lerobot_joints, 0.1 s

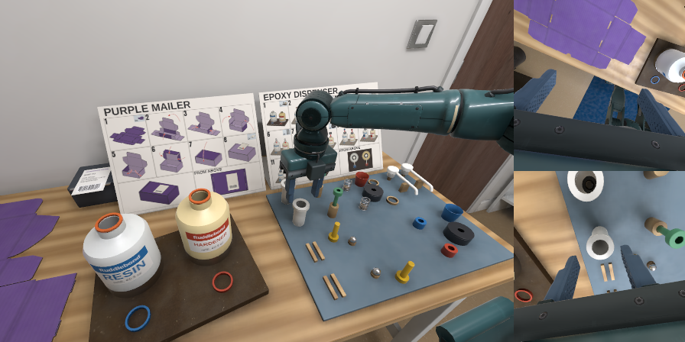R joints 105 53 -109 101 97 -81 48, 468 -265 115, 1 0 -100, -3 -100 0, 56. L joints -19 131 35 70 125 -110 15, 412 442 423, 0 0 -100, 16 -99 0, 110. Torso joints 346. Base. Head -19 36. Camera 112 -28 489, 76 -26 -59, -32 -95 0
{"right_j1.pos": 104.7, "right_j2.pos": 52.9, "right_j3.pos": -109.0, "right_j4.pos": 101.2, "right_j5.pos": 97.0, "right_j6.pos": -81.3, "right_j7.pos": 47.9, "right_grip.pos": 51, "left_j1.pos": -19.1, "left_j2.pos": 131.1, "left_j3.pos": 35.1, "left_j4.pos": 70.0, "left_j5.pos": 124.8, "left_j6.pos": -110.5, "left_j7.pos": 15.4, "left_grip.pos": 100, "t1.pos": 345.8, "forward.pos": 0.0, "left.pos": 0.0, "turn_left.pos": 0.0, "pan.pos": -18.8, "tilt.pos": 36.5}

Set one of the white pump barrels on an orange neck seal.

{"right_j1.pos": 102.5, "right_j2.pos": 52.8, "right_j3.pos": -109.5, "right_j4.pos": 100.9, "right_j5.pos": 95.2, "right_j6.pos": -79.3, "right_j7.pos": 48.0, "right_grip.pos": 51, "left_j1.pos": -19.0, "left_j2.pos": 131.1, "left_j3.pos": 35.1, "left_j4.pos": 70.1, "left_j5.pos": 124.8, "left_j6.pos": -110.5, "left_j7.pos": 15.4, "left_grip.pos": 100, "t1.pos": 345.8, "forward.pos": 0.0, "left.pos": 0.0, "turn_left.pos": 0.0, "pan.pos": -18.7, "tilt.pos": 36.4}
